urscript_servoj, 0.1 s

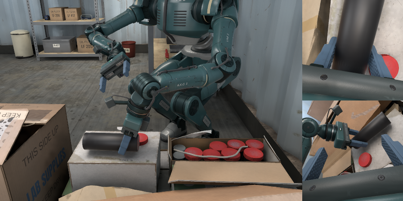R joints 65 23 -88 100 6 -31 -77, 527 104 571, 62 72 -31, 48 -66 -58, 99. L joints 50 29 -39 57 59 -76 141, 618 265 421, 23 -27 -94, -76 -65 0, 54. Torso joints 9. Camera 1026 817 857, -64 -67 -39, -72 69 -1
servoj([1.1391, 0.4088, -1.5383, 1.7527, 0.0994, -0.5375, -1.3419]) # right
rq_move(24) # right
servoj([0.8791, 0.4990, -0.6744, 0.9939, 1.0281, -1.3306, 2.4605]) # left
rq_move(131) # left
set_torso([0.009])

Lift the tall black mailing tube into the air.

servoj([0.8212, 0.5465, -0.6068, 1.1155, 1.0839, -1.3007, 2.4701]) # left
rq_move(154) # left
